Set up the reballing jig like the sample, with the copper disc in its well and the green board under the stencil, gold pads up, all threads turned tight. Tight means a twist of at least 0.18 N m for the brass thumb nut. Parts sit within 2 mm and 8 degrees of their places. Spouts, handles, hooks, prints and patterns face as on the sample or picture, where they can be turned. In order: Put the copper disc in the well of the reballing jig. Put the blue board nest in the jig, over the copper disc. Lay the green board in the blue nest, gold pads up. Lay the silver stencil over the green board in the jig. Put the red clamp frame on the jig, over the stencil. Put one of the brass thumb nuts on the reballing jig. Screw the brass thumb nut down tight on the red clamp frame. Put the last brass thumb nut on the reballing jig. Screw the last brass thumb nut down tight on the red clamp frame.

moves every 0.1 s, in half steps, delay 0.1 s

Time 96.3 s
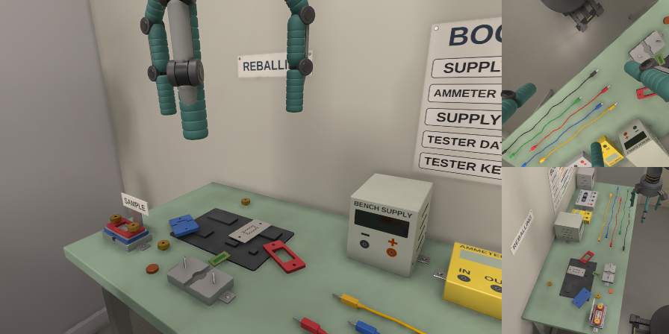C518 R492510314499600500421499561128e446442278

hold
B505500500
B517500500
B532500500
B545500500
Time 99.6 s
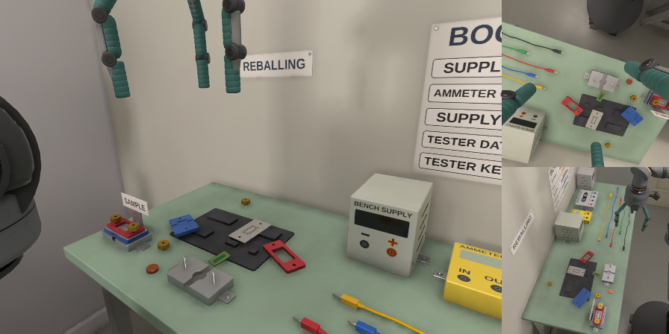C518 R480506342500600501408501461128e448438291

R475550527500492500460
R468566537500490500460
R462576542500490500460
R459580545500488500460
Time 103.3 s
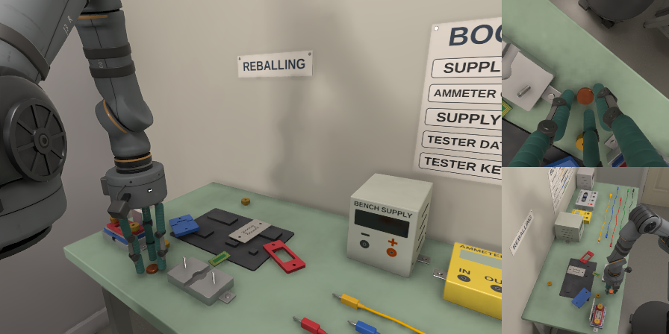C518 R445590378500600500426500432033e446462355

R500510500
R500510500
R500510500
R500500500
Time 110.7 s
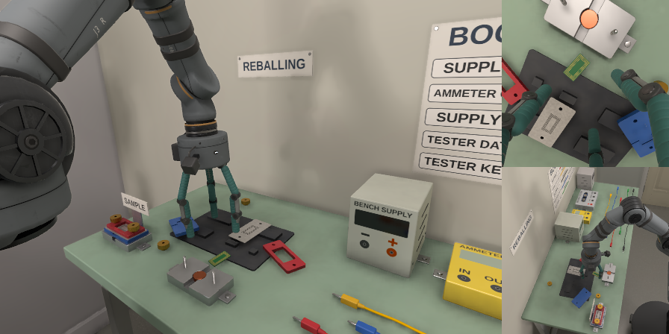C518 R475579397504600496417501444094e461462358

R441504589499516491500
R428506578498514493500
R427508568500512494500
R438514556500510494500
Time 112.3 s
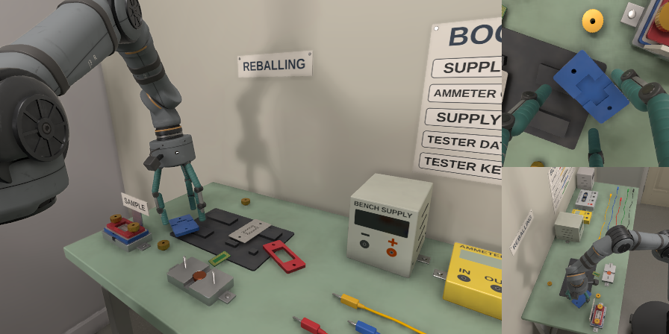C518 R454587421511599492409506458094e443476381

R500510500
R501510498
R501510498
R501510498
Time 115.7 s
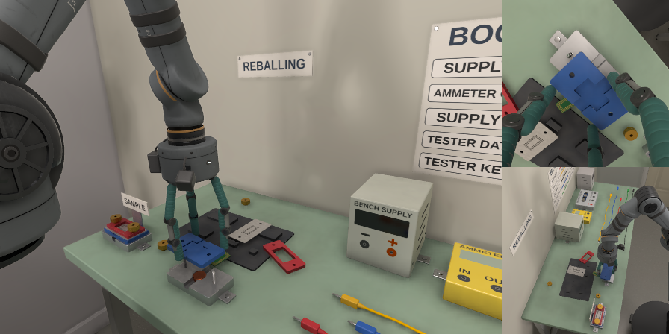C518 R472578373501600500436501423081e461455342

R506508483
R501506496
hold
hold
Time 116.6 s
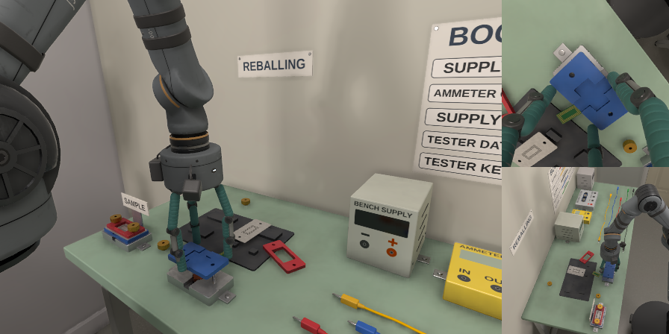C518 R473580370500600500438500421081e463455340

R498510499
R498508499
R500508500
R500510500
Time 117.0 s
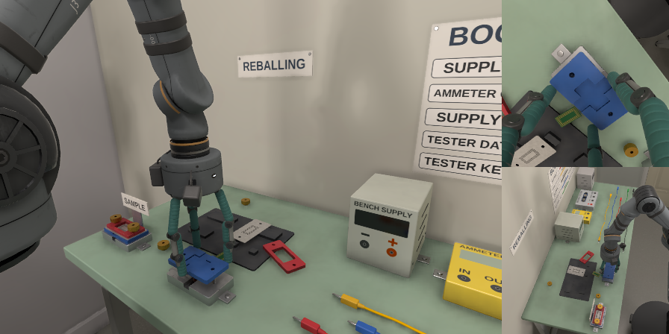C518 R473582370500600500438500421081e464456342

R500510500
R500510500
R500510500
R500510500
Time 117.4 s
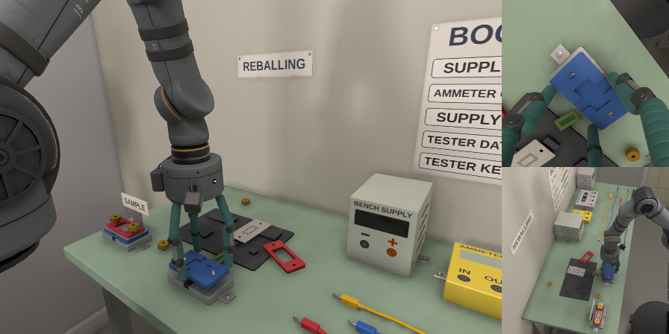C518 R473584370500600500438500421081e464458343

R500510500
R500508500
R500508500
R500508500
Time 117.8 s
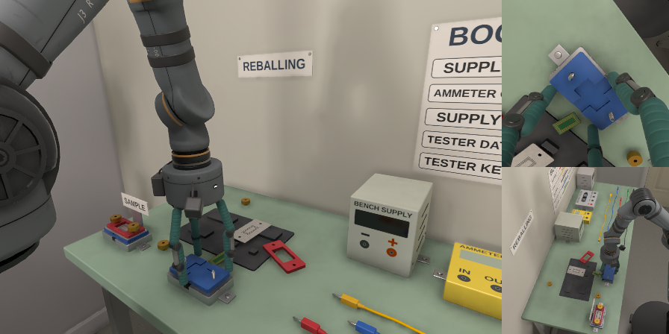C518 R473587370500600500438500421081e465459344

R500508500
hold
R500500500
hold
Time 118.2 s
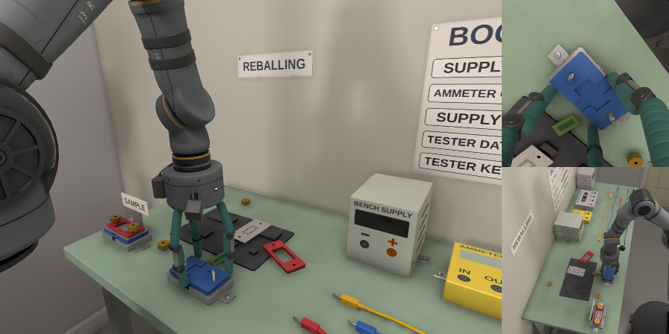C518 R473587370500600500438500421081e465460345

hold
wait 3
R500500500500500500510
R500500500500500500509
hold
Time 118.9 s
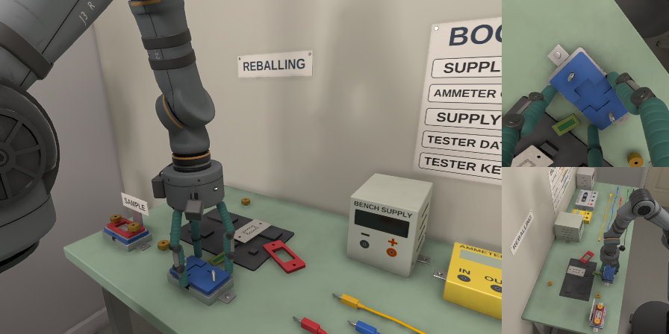C518 R473587370500600500438500421081e465460345

hold
hold
hold
R499484502500502500460
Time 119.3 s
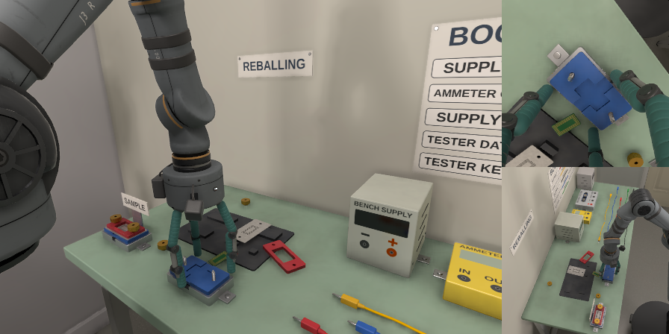C518 R473587370500600500438500421091e465460345

R502470507500508500460
R505462521503530499460
R509464539505554498500
R515474554507572498500
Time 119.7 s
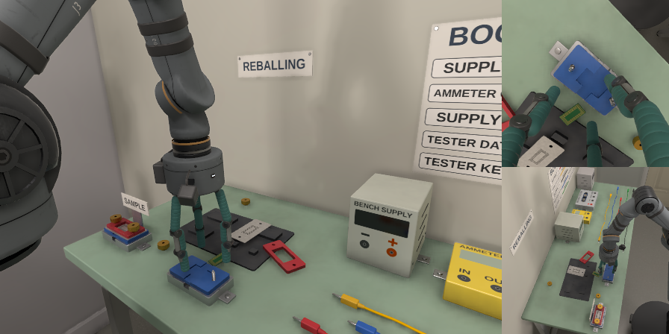C518 R474581373501600501426501432067e464457343

R515488558509578499500
R513516547508562501500
R508540532506540500500
R505546517503520499500
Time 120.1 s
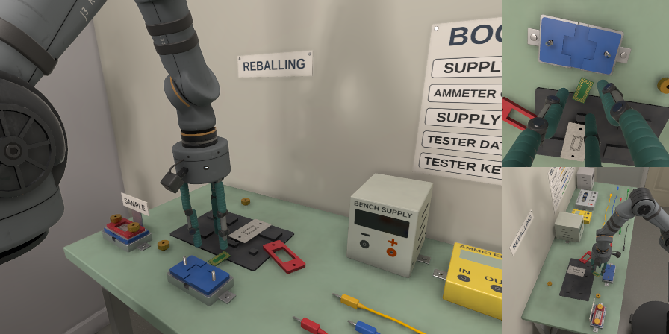C518 R476581384503600505403504476047e464458347

R504538508502508501500
R501520503502502501500
hold
hold
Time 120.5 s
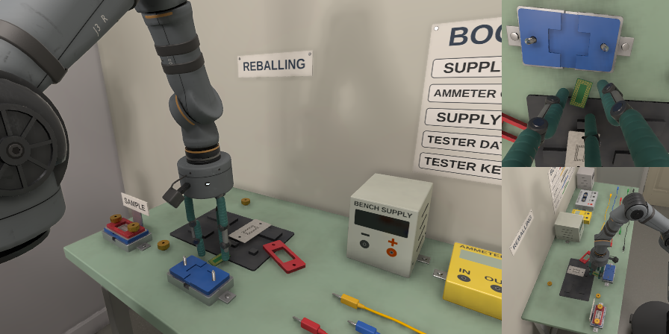C518 R477588386503600506402504482047e465463352

R500500500
hold
R502504501501500498500
R500506500
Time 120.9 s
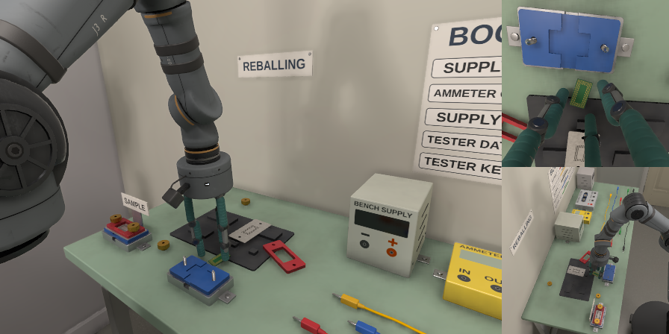C518 R477588385503600506402504482047e465463352

R499508502501500498500
R499510502501502498500
R499510502
R502510501
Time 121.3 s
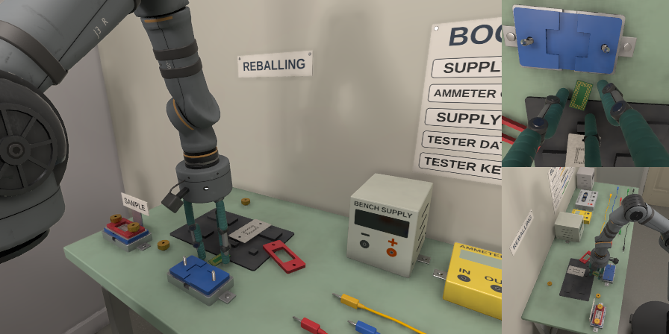C518 R477590386505600507402506483047e465464353

R502508501
R500508500
hold
R500500500
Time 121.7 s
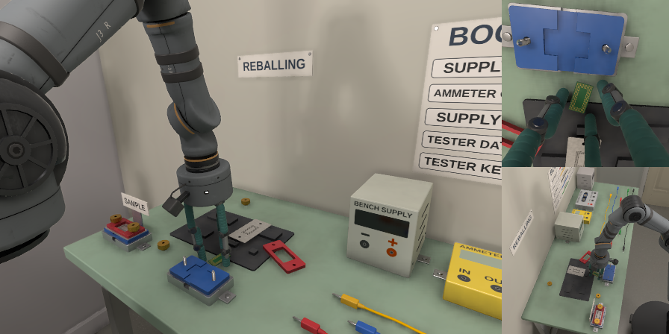C518 R477591386505600507402506483047e465465354

hold
hold
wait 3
R500500500500500500486
hold
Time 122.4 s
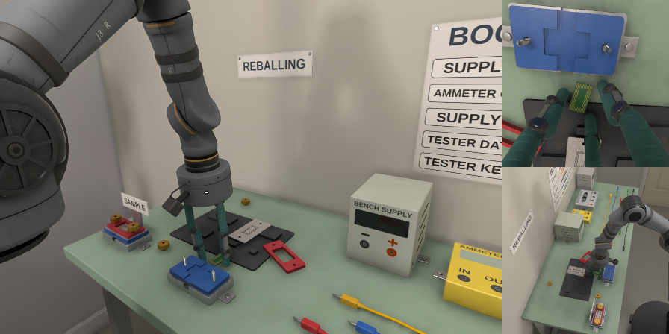C518 R477591386505600507402506483047e465465354

hold
hold
hold
hold
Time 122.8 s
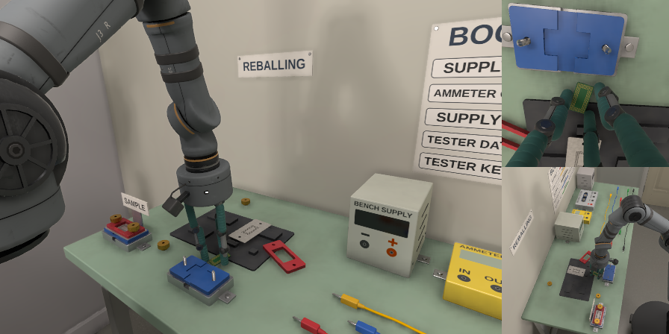C518 R477591386505600507402506483036e465465354

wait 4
R500484500500502500500
R499468496500508500500
R495460483501532504500
R492460474500560506500
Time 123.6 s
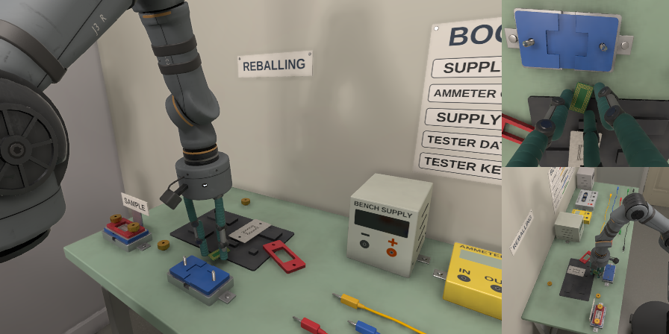C518 R477587385505600507401505489036e465463352

R489468464499580508500
R487480459499588510500
R488490457499592510500
R489496458497594509500
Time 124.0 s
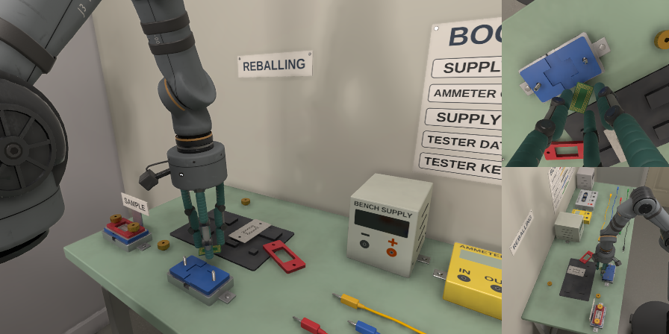C518 R475581377502600505412499548036e463456346

R488502462495588509500
R488508468495576507500
R493514478497550503500
R498518489499524502500
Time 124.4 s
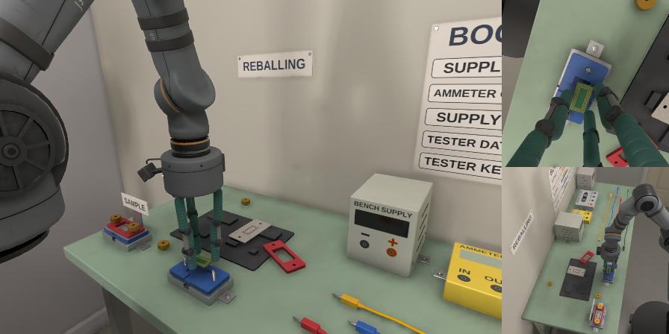C518 R472581369498600502456498590036e464454343

R499514496499508502500
hold
hold
hold
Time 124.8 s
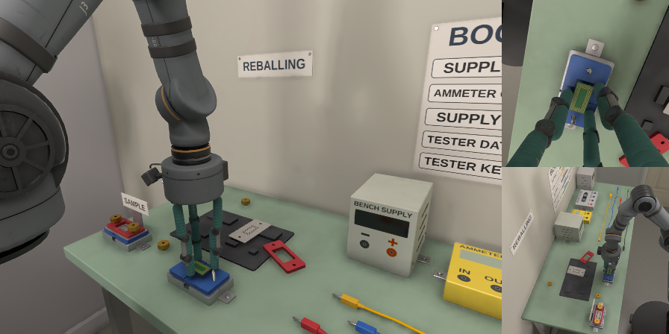C518 R472584368498600501462498593036e465456344

hold
R497504501500496500500
R497508501
R499510502
R500510500
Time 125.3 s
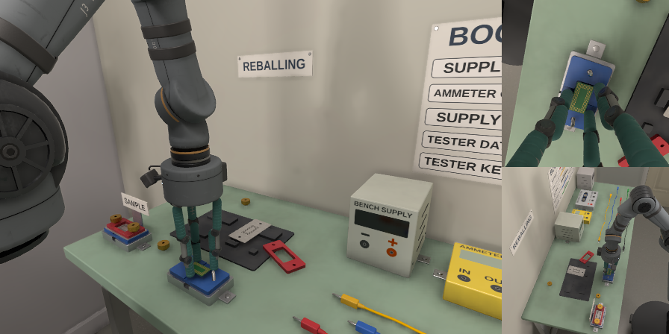C518 R472585369498600501460498592036e465456345

R500510500
R500500500
hold
hold
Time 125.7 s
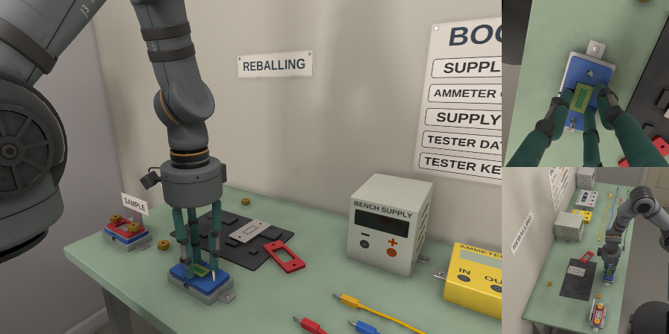C518 R472585369498600501460498592035e465457346

hold
hold
hold
R501500498
hold
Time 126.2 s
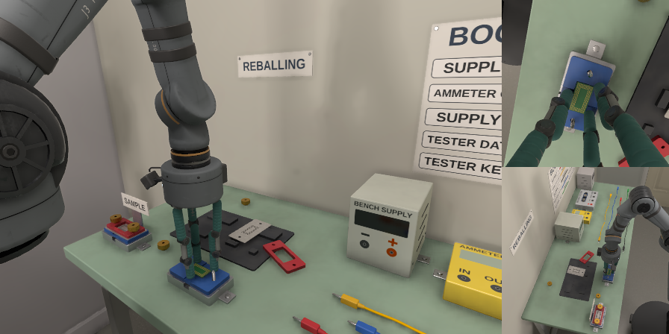C518 R472585369498600501460498592035e465457346

hold
hold
R500500500500500500508
hold
hold
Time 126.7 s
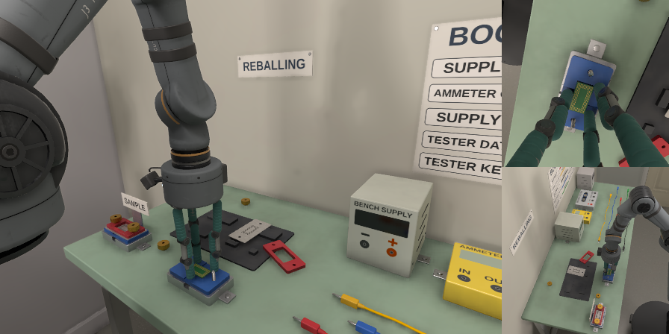C518 R472585368498600501460498592036e465457345

hold
hold
hold
R502492501
R506484506500498500540
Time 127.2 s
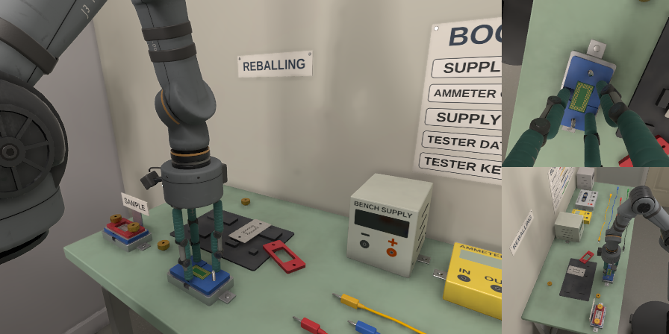C518 R472585368498600501460498592044e465457345

R517484525500492500500
R530490547500484500500
R542496568498478499500
R548502579499474497500
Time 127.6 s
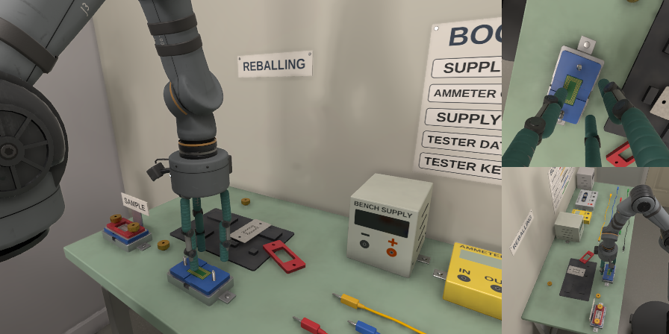C518 R475582374497600502455497589055e466457346

R552504582499474496500
R553504583501474496500
R553506583501474498500
R552508580501474498500
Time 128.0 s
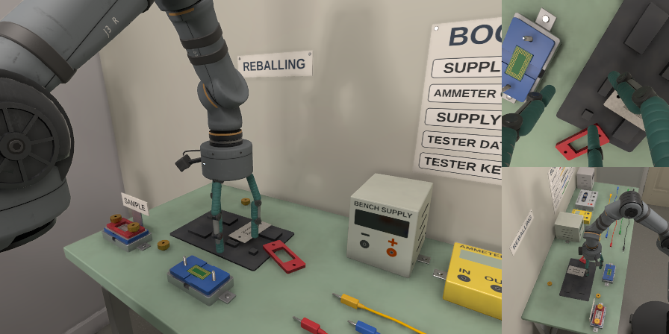C518 R486583392498600500438499578084e471465356

R545508571501476496500
R536510560501482496500
R523512538501490496500
R512512519501494498500
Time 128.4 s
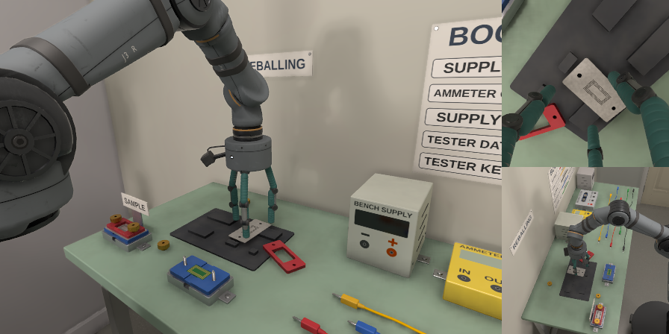C518 R496585407499600499425500566084e474475366

hold
R502502501
hold
hold
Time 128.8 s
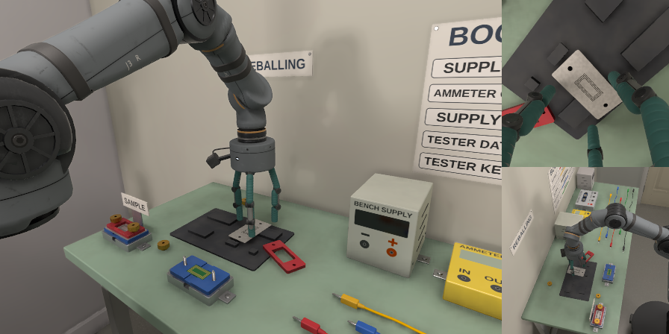C518 R498586409500600499423500564084e475478367

hold
R499504502
R499506502
R500508500
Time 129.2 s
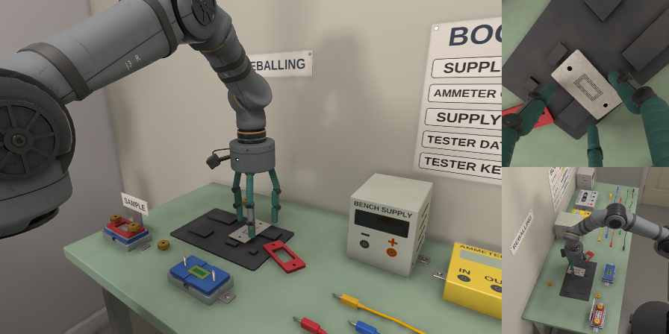C518 R497587409500600499424500564084e475478367

R500510500502500501500
R500510500
R500510500
R500508500
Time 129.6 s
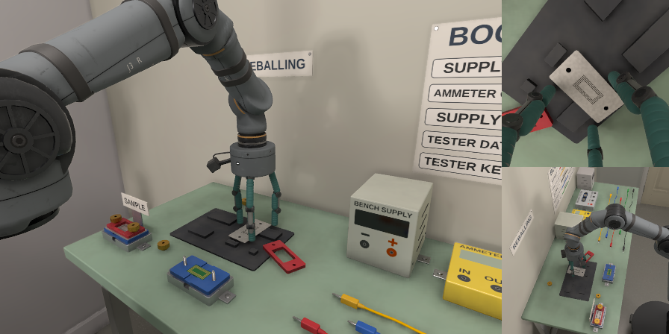C518 R498589409499600500424499564084e475479368

R500508500
hold
hold
hold
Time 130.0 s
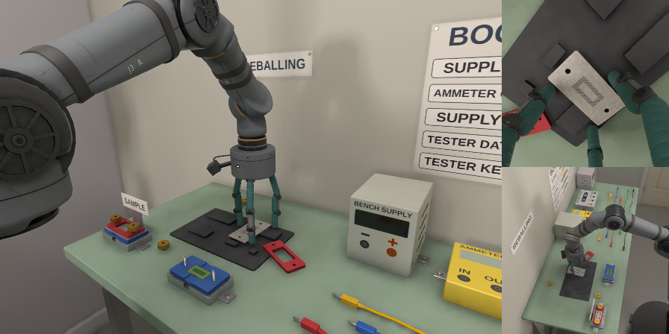C518 R498590409499600500424499565084e476480368

R500500500500500500487
hold
hold
hold
hold
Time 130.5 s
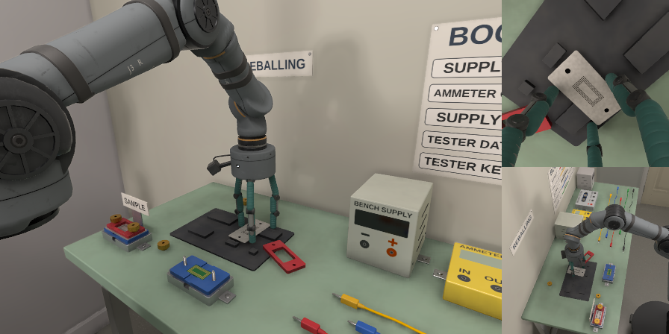C518 R498590409499600500424499565075e476480368

hold
hold
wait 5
R497488497500502500500
R494474492500508500500
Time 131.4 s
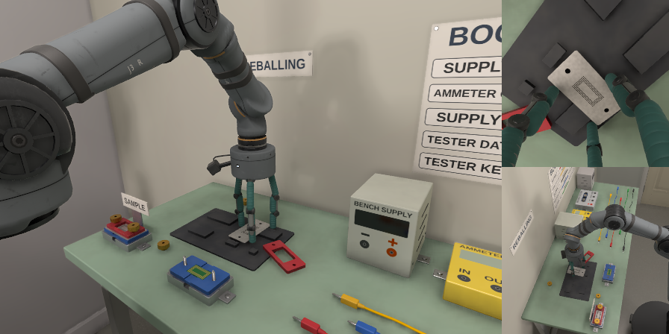C518 R497590409499600500424499565074e476480368

R483466471500528500500
R467466448500550500500
R455470429500568500500
R447478415499582502500
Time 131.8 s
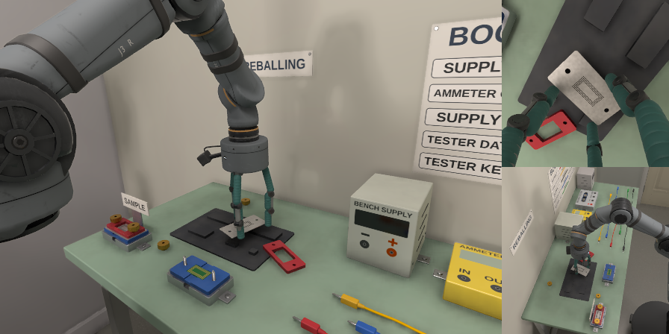C518 R493583401500600501444499583074e473471363

R444484408499588502500
R444486408497590501500
R444486408497590503500e474458446
R443488410499586504500
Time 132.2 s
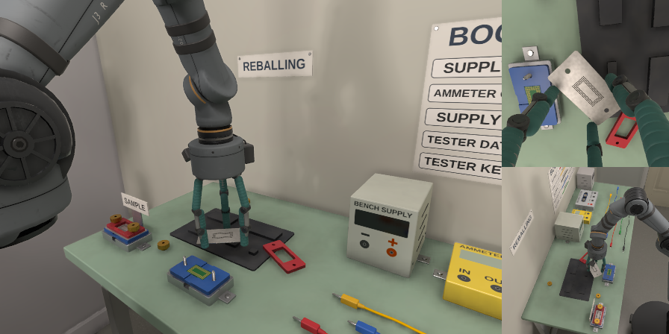C518 R481579382501600501508499600074e467458351

R452494419499576502500
R461502435497562501500
R474512461497540503500
R488518481497520501500
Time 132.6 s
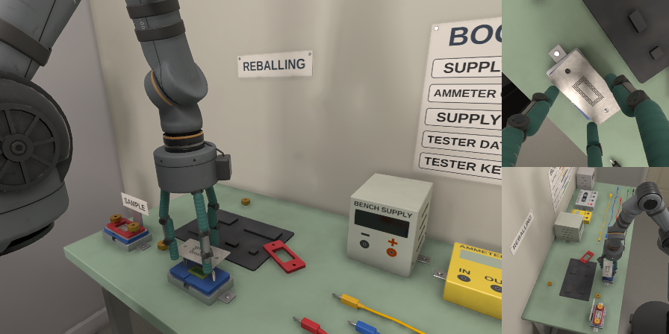C518 R471578366501600501556499583074e462451342

R496514492499508502500
R499504497
hold
hold
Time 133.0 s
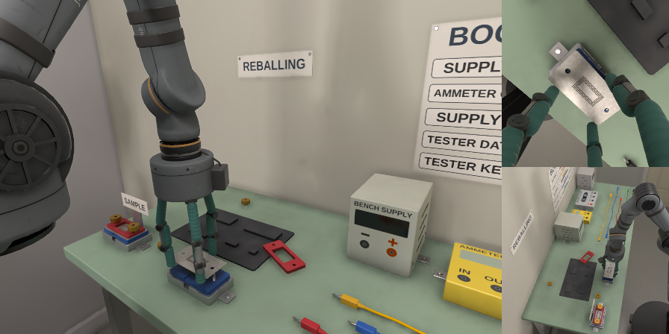C518 R470581364500600500561500579074e462452343

hold
R502504501498500499500
R502506501
R502508501
R500510500
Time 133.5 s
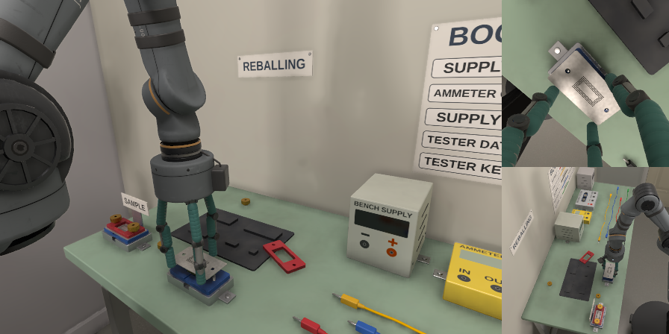C518 R470581364500600500561500579074e462452344

R500510500
R500510500
R500510500
R500510500
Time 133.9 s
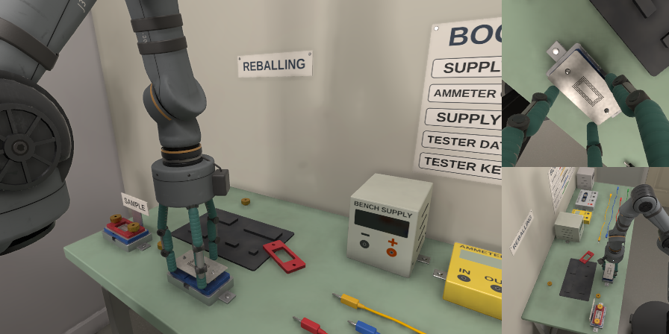C518 R471584364500600500561500579074e463454346

R500508500
R500508500
R500510500
R500508500
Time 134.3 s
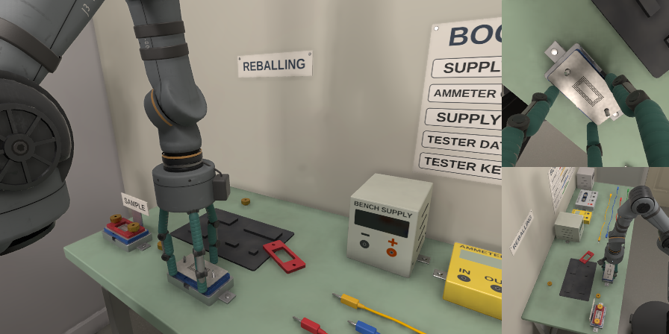C518 R471586364500600500561500579074e464455347

R500500500
hold
hold
hold
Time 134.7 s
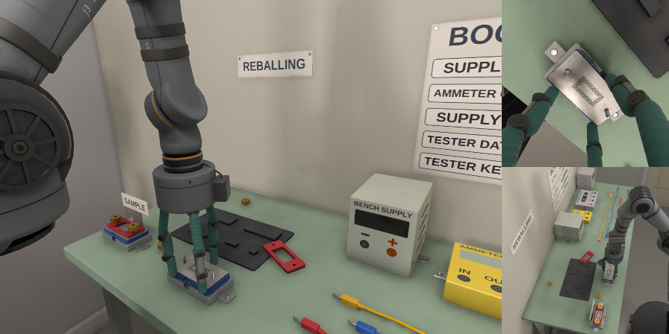C518 R471586364500600500561500579074e464456347

hold
hold
R500500500500500500510
R500500500500500500509
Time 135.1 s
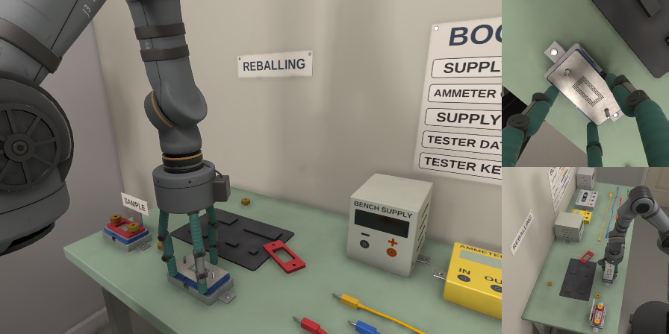C518 R471586364500600500561500579074e464456348

hold
hold
hold
hold
R502492501
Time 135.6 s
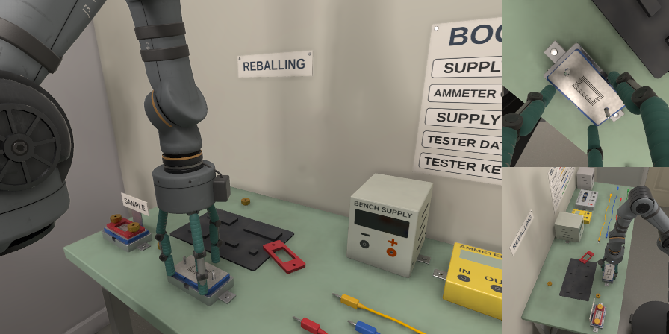C518 R471586364500600500561500579083e464456348

R508484503500496500493
R529484514500488500500
R553488525500480500500
R573496534501472503500
